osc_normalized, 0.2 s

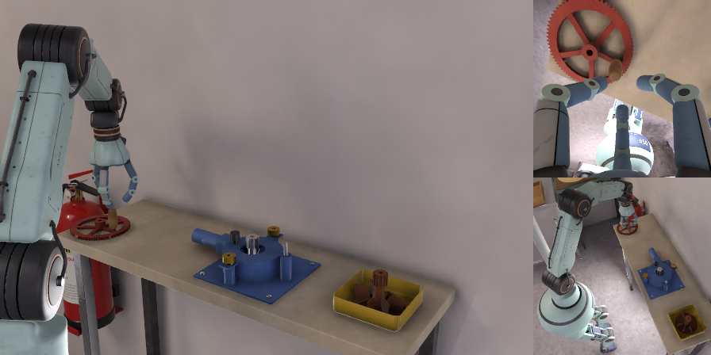R 442 311 98, 0 -1 -100, -2 -100 1, 41, tips 0 -29 146, 25 14 147, -25 15 146. Base. Camera -453 -739 606, 78 53 -32, 56 -83 0

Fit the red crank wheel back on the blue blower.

[0.019, 0.222, 0.002, 0.001, -0.003, 0.011, 0.41, 0.000, 0.000, 0.000, 0.000, 0.000, 0.000, 0.000, 0.000, 0.000, 0.000, 0.000, 0.000]
